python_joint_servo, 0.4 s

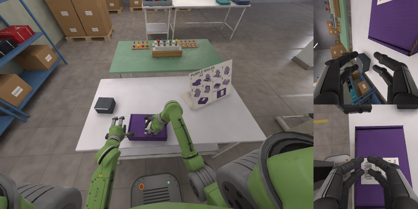R joints -14 -31 59 86 72 -125 74, 408 4 114, 7 50 -86, 99 -14 1, 6, tips 18 -11 146, 18 11 146, -18 12 147, -18 -11 147. L joints -11 -54 37 122 3 -55 29, 448 165 159, 85 -1 -52, -52 0 -85, 36, tips 18 26 147, 18 -26 147, -18 -26 147, -18 26 146. Torso joints 711. Base. Head -7 53. Camera 106 -9 769, 60 -7 -80, -12 -99 0
right.servo_j([-0.243, -0.540, 1.024, 1.508, 1.253, -2.177, 1.288])
right.gripper.move(0.006)
right.move_thumb(0.018, -0.011, 0.146)
right.move_index(0.018, 0.011, 0.146)
right.move_middle(-0.018, 0.012, 0.147)
right.move_ring(-0.018, -0.011, 0.147)
left.servo_j([-0.195, -0.939, 0.649, 2.125, 0.044, -0.968, 0.499])
left.gripper.move(0.036)
left.move_thumb(0.018, 0.026, 0.147)
left.move_index(0.018, -0.026, 0.147)
left.move_middle(-0.018, -0.026, 0.147)
left.move_ring(-0.018, 0.026, 0.146)
torso.move(0.711)
base.move(0.000, 0.000, 0.000)
head.move(-0.123, 0.926)

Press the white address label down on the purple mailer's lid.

right.servo_j([-0.150, -0.601, 1.182, 1.485, 1.404, -2.354, 1.366])
right.gripper.move(0.031)
right.move_thumb(0.018, -0.026, 0.146)
right.move_index(0.018, 0.026, 0.146)
right.move_middle(-0.018, 0.025, 0.147)
right.move_ring(-0.018, -0.026, 0.147)
left.servo_j([-0.196, -0.939, 0.648, 2.124, 0.042, -0.967, 0.501])
left.move_thumb(0.018, 0.025, 0.147)
left.move_ring(-0.018, 0.026, 0.147)
